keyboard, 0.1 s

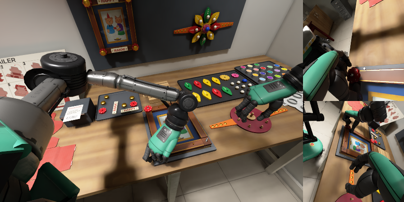R 313 360 288, 0 100 0, -99 0 10, 35, tips 15 22 124, 24 72 125, 7 72 125, -10 40 66, -21 39 60. L -3 450 219, 3 100 1, 76 -2 65, 31, tips 16 -15 107, 16 -78 108, 6 -44 70, -10 -41 61, -22 -40 56. Base. Head 30 35. Camera 482, -5 67 74, 100 7 0

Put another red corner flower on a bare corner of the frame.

L> ring 0 0 2
